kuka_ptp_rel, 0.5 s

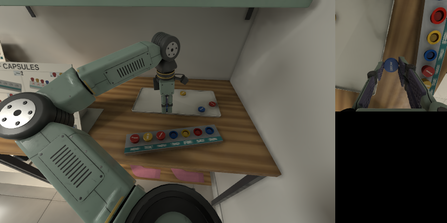R joints -69 107 70 113 67 100 26, 637 58 886, 1 0 -100, -97 -24 -1, 35. Torso joints 514. Base. Head 6 45. Camera 237 9 1247, 71 8 -70, 11 -99 0

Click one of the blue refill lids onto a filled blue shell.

PTP_REL {A1 -5.96, A2 0.37, A3 -7.30, A4 16.23, A5 -7.06, A6 -2.34, A7 -11.55}
GRIP(0.3)
